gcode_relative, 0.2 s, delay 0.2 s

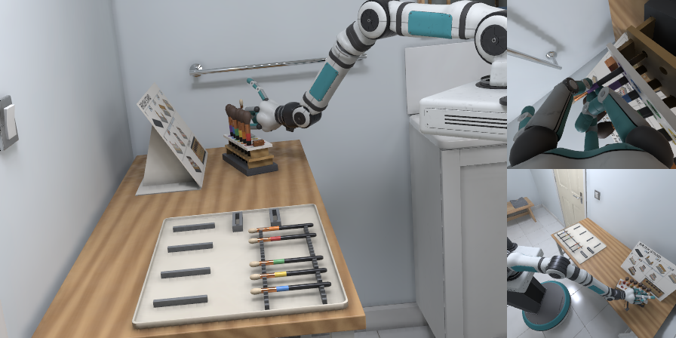R 961 -13 142, 99 8 -8, -8 100 2, 11, tips 0 -11 148, -20 7 93, 9 12 148, -8 12 148, -109 -35 131. Base. Camera -679 1520 571, 70 -66 -26, -70 -71 -10

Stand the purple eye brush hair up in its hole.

G91 G1 X0.1 Y0.1 Z-8.7 A-0.7 B4.7 C0.0 S0.0
